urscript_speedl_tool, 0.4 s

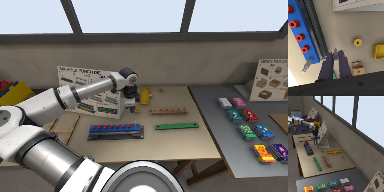R -67 490 383, 0 100 1, -3 -1 100, 12. Base. Camera 612, 0 71 71, 100 0 0

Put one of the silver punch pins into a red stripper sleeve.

speedl(in_tool([0.207, -0.090, -0.044, 0.00, 0.00, 0.00]), a=5)
rq_move(255)
set_base([0.000, 0.000, 0.000])
